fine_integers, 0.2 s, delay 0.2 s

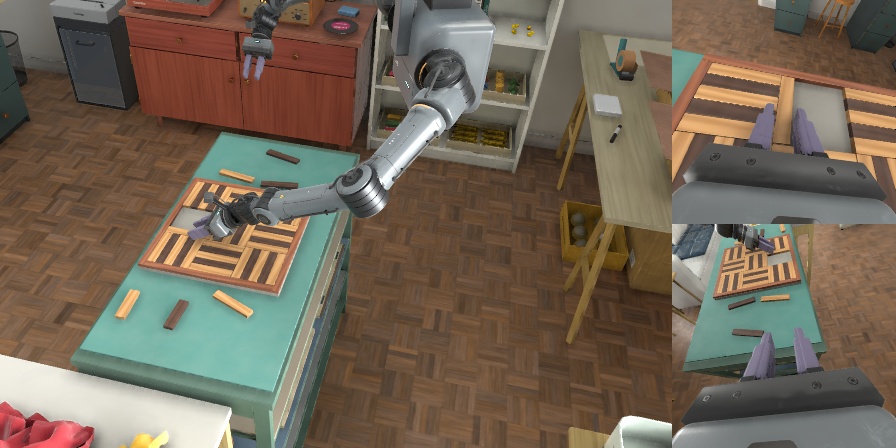R 499 -368 217, 30 76 -57, 93 -36 0, 29. L 689 196 49, 76 -31 -57, -38 -93 1, 29. Base. Camera 533 1510 1234, -13 -73 -67, -99 15 4
49931,-36781,21688,-19807,-13586,-10366,2931,68882,19581,4862,25871,-5002,13475,2932,0,0,0

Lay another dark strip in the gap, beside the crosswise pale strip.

49937,-36804,21699,-19808,-13586,-10366,2931,67637,18095,7848,25822,-5113,13440,2932,17,-7,0
